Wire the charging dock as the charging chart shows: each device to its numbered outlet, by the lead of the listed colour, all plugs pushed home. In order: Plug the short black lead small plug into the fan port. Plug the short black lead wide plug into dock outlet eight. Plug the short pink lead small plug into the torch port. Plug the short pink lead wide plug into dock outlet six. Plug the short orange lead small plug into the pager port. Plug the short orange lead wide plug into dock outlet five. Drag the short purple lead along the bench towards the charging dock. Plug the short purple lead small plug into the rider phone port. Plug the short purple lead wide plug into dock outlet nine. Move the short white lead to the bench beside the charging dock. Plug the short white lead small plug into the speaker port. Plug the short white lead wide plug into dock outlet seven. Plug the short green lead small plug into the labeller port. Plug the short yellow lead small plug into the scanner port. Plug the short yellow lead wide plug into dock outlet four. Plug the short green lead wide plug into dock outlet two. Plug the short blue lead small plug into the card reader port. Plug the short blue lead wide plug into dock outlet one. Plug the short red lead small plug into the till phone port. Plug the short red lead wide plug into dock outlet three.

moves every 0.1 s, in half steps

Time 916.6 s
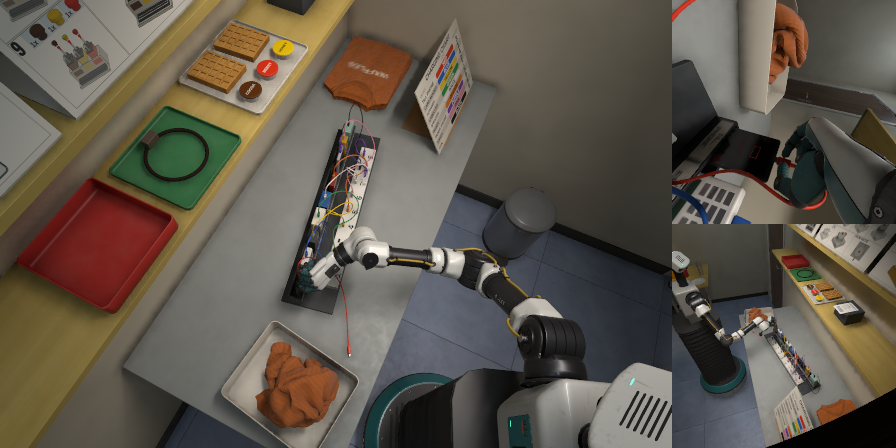C563 R480798360417551522472496404002t516534607i518557608m507545563r490543556l478542551e602771355

hold
hold
hold
hold
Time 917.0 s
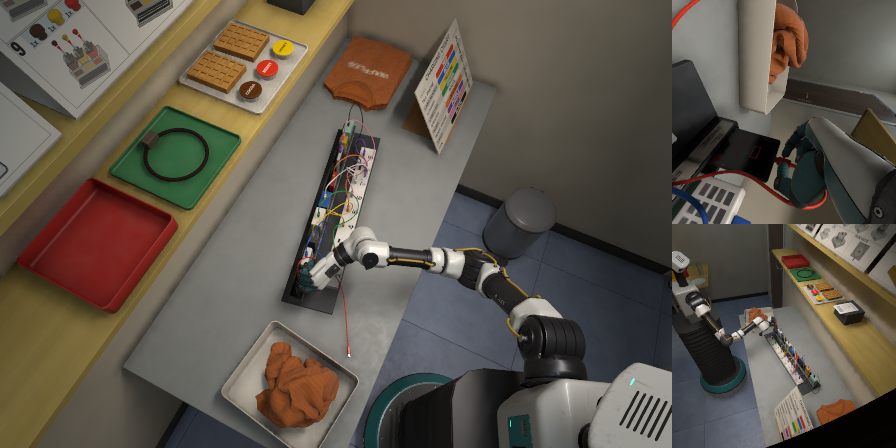C563 R480798360417551522473496404002t516534607i518557608m507545563r490543556l478542551e602771355

hold
hold
hold
hold
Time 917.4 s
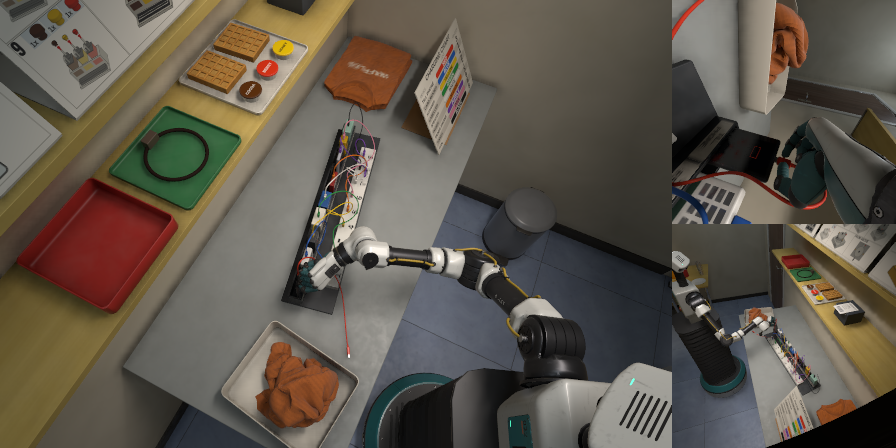C563 R480798360417551522473496404002t516534607i518557608m507545563r490543556l478542551e602771355

hold
hold
hold
hold
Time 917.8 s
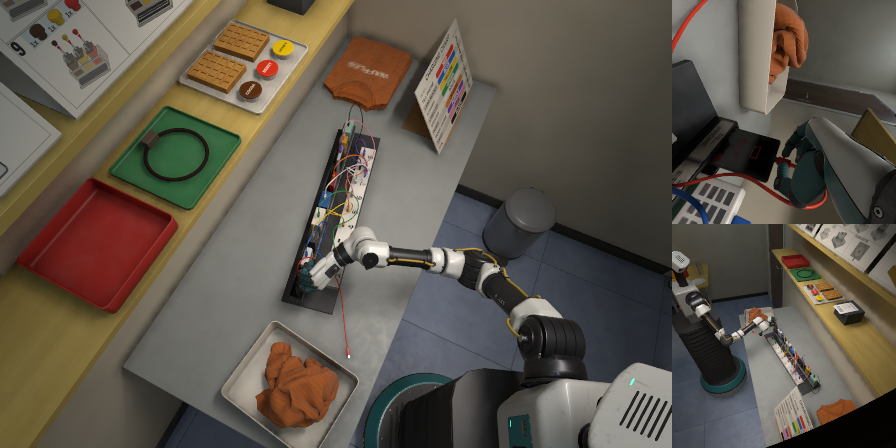C563 R480798360417551522473496404002t516534607i518557608m507545563r490543556l478542551e602771355

R499498499t502510494
R499496499t502505497i501496497m500499504r500499502l500499501
Rt501499499i500504499m500499508r500498507l501499504
Rt501495500i499508499m500501508r500498506l501498505
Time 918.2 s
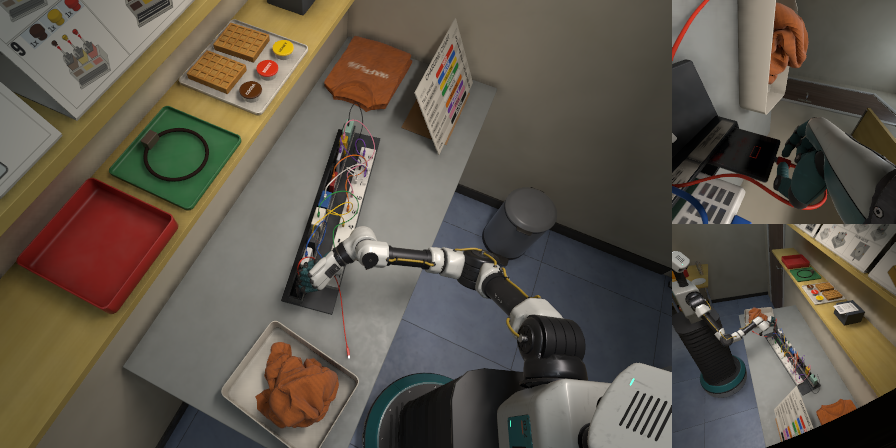C563 R480798360417552522472496404002t517534607i519557608m507544566r490541558l478541552e602771355

Rt501494501i499508500m500500506
Rt500496500m500499505r500500502
Rr500500502l500500502
Rr500500502
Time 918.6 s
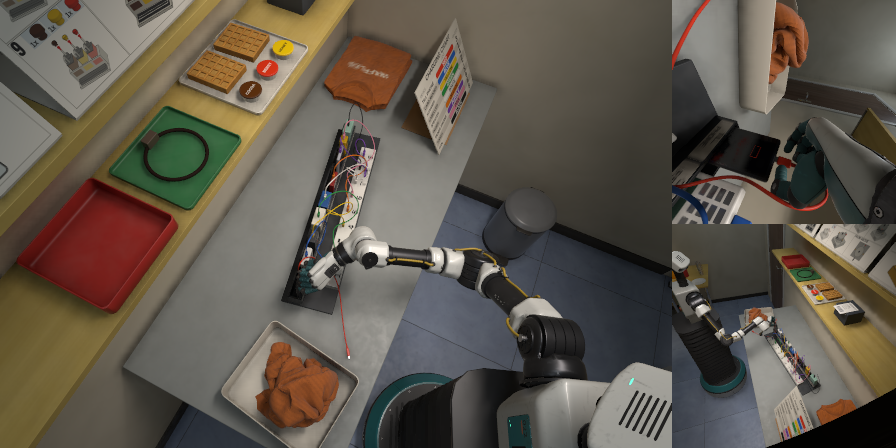C563 R480798360417551522473496404010t518529606i518565608m507543574r490541564l479540557e602771355

Rr500500502l500500502
Rr500500502
Rl500500501
hold
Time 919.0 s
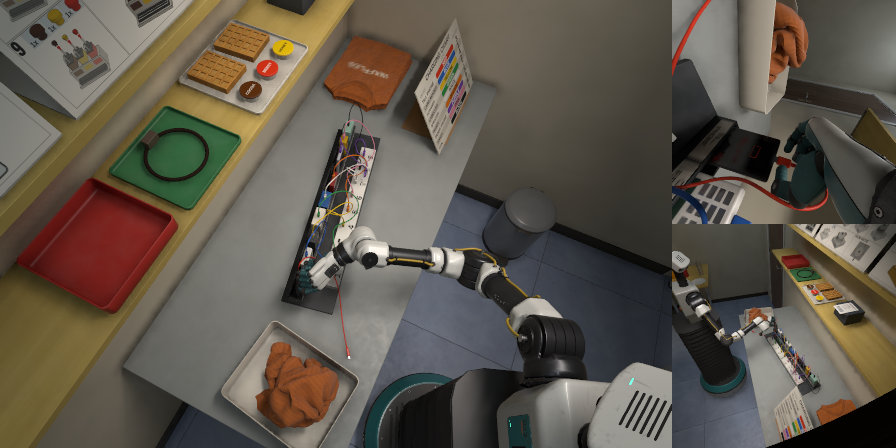C563 R479798360417551522473496404010t517529606i518565608m507543574r490540566l478540559e602771355

Rl500499501
R500494497
R499488499
R496482498l501500500
R496478498
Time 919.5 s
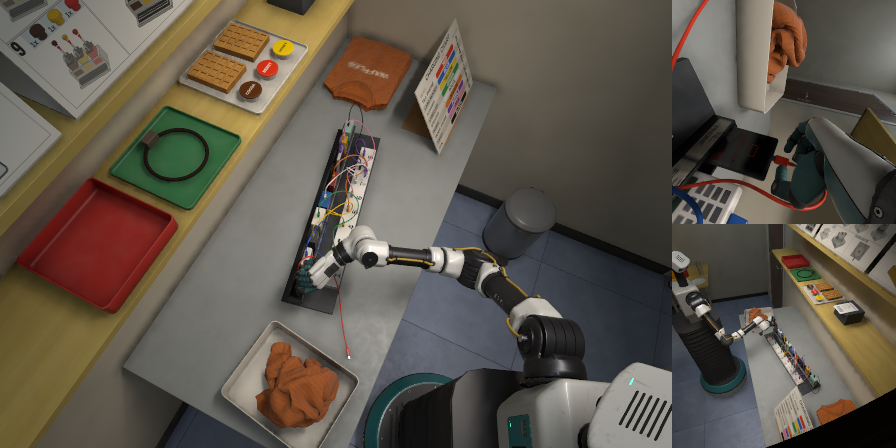C563 R479797360417551522472496404010t517529606i518565608m507543574r490540566l478539559e602771355

R496480498
R497486500
R499492499
hold
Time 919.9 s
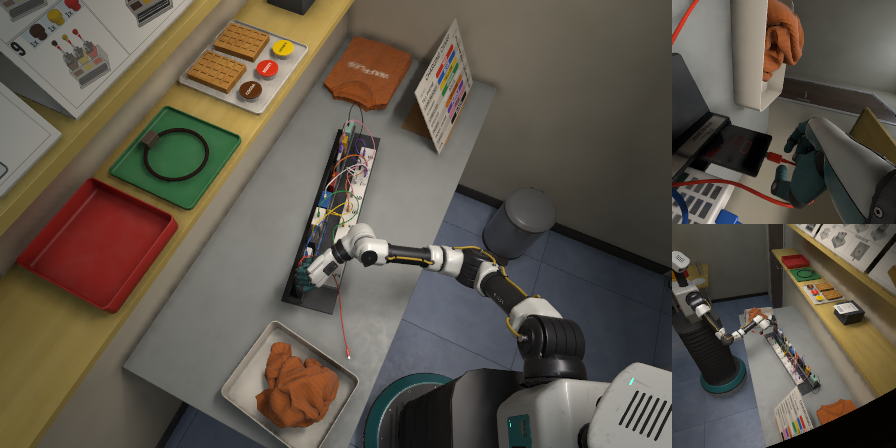C563 R478794360417551522473496404010t517529606i518565608m507543574r490540566l479539559e601770356

hold
hold
hold
hold
R499496499
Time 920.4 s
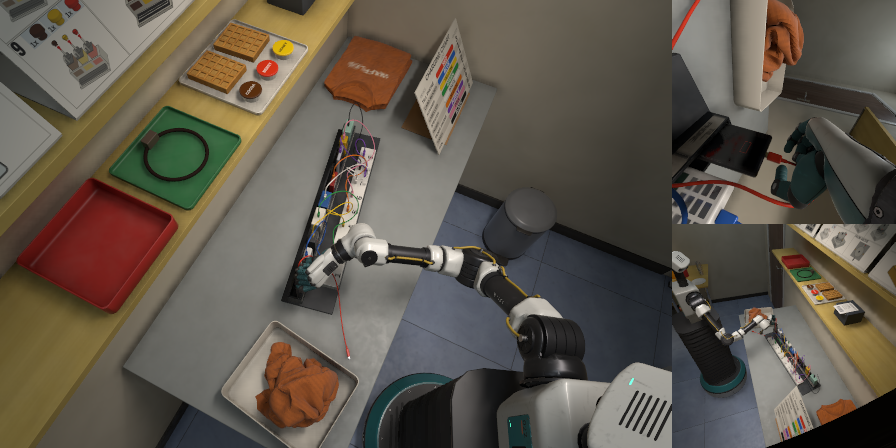C563 R478794360417551522473496404010t517529606i518565608m507543574r490540566l479539559e601770356

R497494500
R497494500
R499496499
hold
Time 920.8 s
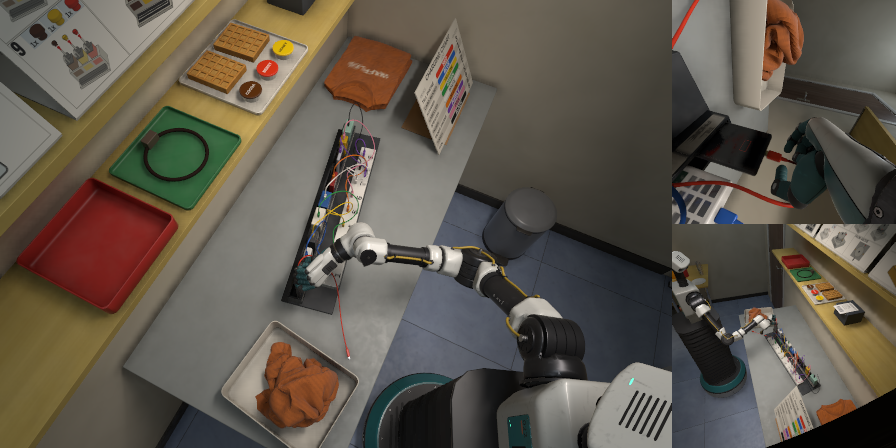C563 R478794361417552522473496404010t517529606i518565608m507543574r490540566l479539559e600770356

hold
hold
Rt500505500i500495500
hold
Ri500495500
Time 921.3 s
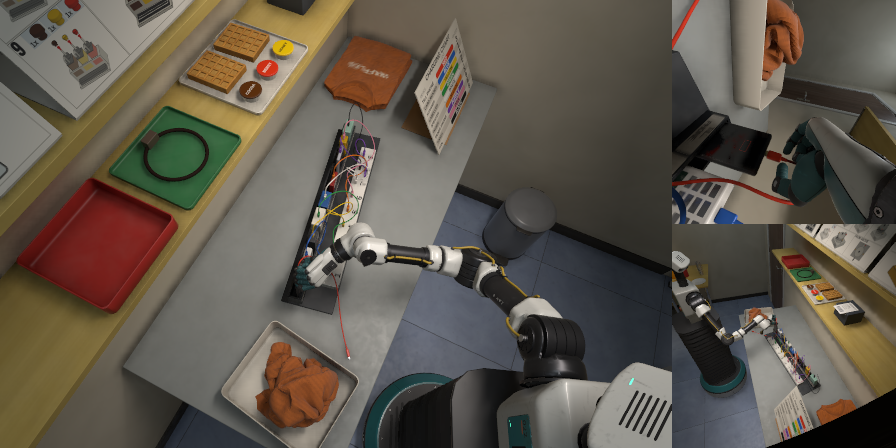C563 R478794361417551522473496404004t517533606i518561608m507543574r490540566l479539559e600770356

Ri501495500
Rt500501500i501495500
Rt500497500i501495500
Rt500496500i500495500
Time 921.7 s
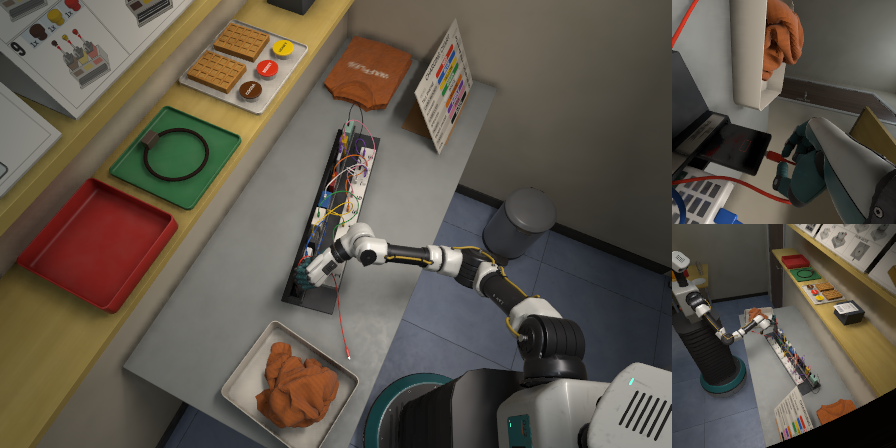C563 R478794361417551522473496404002t517533606i519556608m507543574r490540566l479539559e600770356

Rt500500499i500499499
Rt500505499i500497498m500500498r500500499l500500499
Rt501508497i501495496m500500497r500500497l500500497
Rt501508497
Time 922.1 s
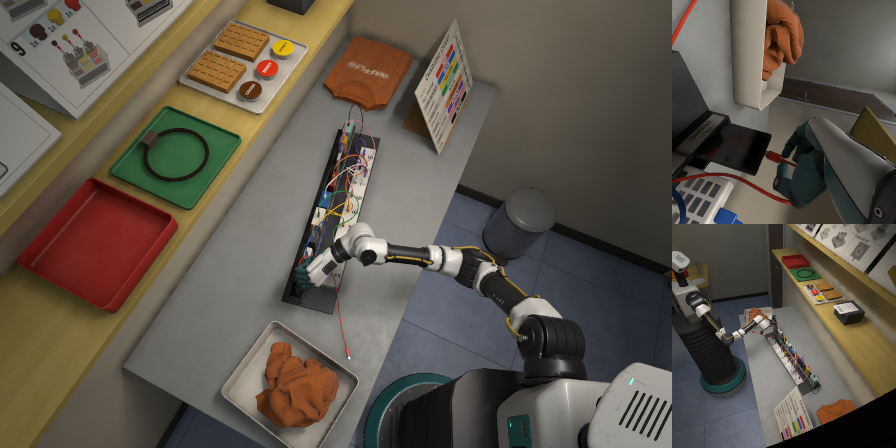C563 R478794361417551522473496404001t517534606i519555608m507543572r490540564l479539557e600770356

Ri501493496m500500497r500500497l501501497
Rt501508496m500500497r500500497l501501498
Rm500500497l501501498
Rm500500497r500500497l500500498
hold
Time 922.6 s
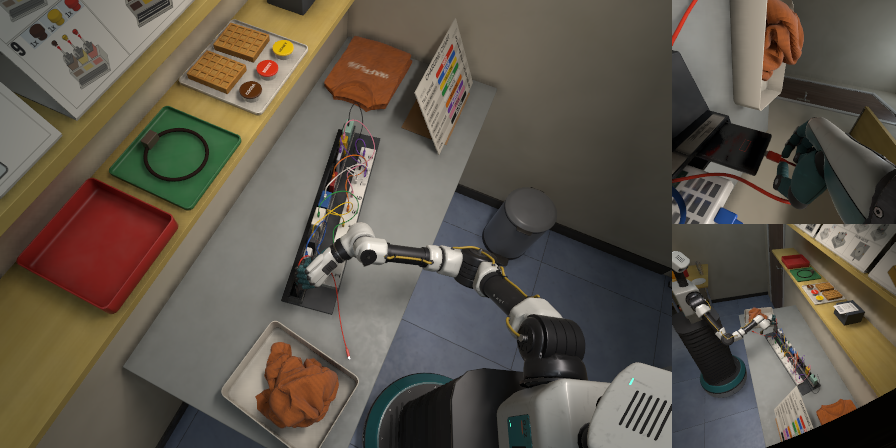C563 R478794361417551522473496404000t517534606i519556608m507543568r490540560l479540554e600770356

Rm500500497r500501497l500500498
hold
Ri502492496m500500497r500501498l500501498
hold
Rm500501498r500501498
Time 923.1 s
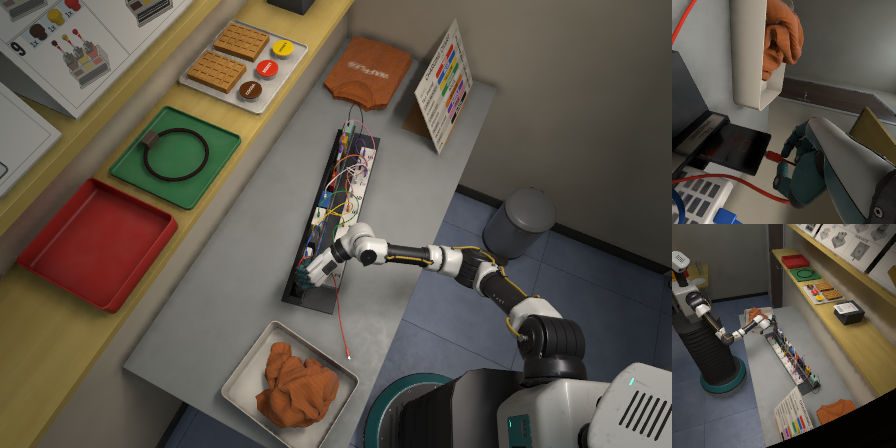C563 R478794361417551522473496404000t518534606i520556609m507543564r490541557l478541552e600770356

hold
hold
hold
R500496497
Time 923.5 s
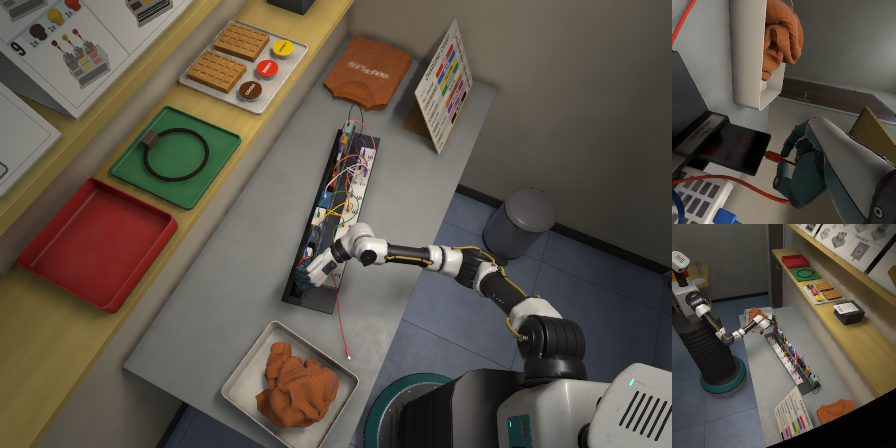C563 R478794361417551522473496404001t518534606i520556609m507544563r490542556l478541551e600770356

R500494497
hold
R500492497
hold
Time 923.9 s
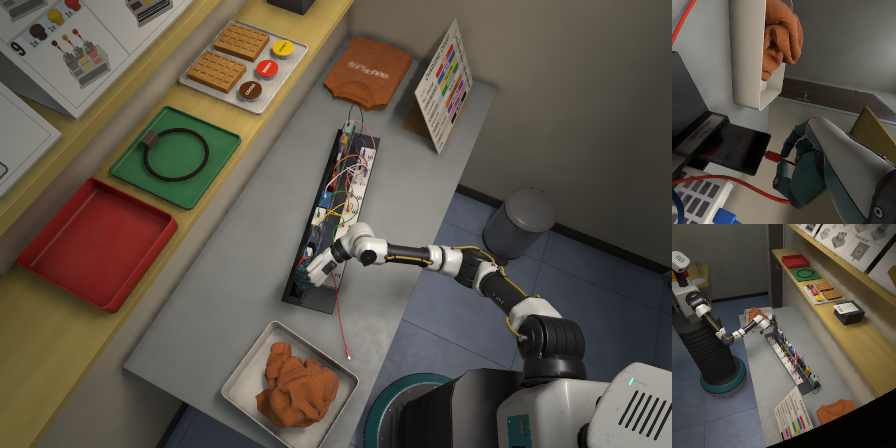C563 R478794361417552522473496404001t518534606i520556609m507544563r490542556l478541551e600770356

R500492497
hold
Rt500508497m500501499r499501499l500501500
hold
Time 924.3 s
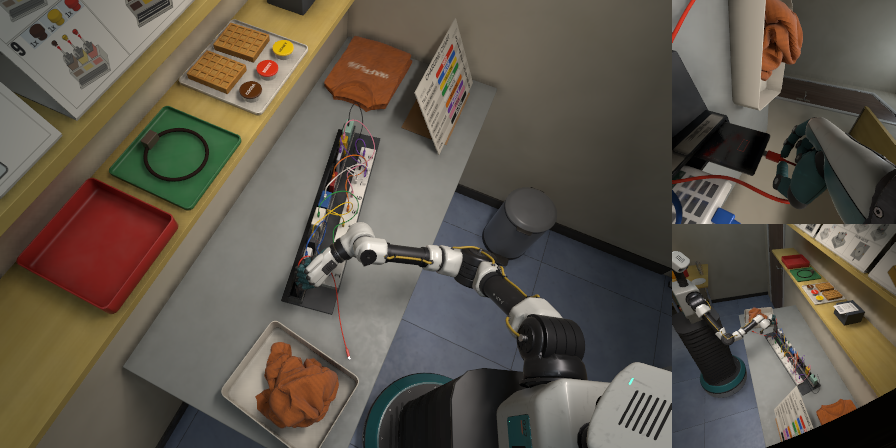C563 R478793361417551522473496404001t518534607i520556609m507545563r490543556l478542551e600770356

hold
hold
Rt501506497i500494496
Rt500504498i499495497m500499501r500500501l501499501
